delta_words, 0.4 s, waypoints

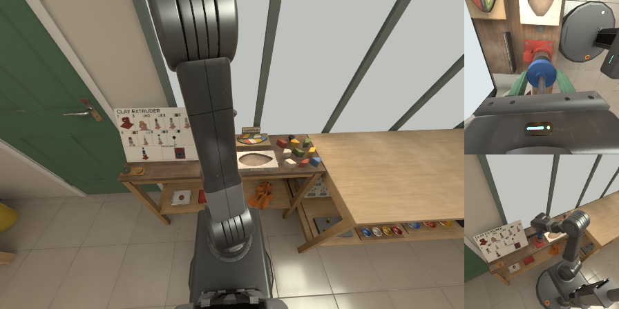R -80 513 540, 0 100 0, 18 0 -98, 58. Base. Camera 717, 0 75 66, 100 0 0

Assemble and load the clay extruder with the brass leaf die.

R down 1 cw 55 close 12 B500500500
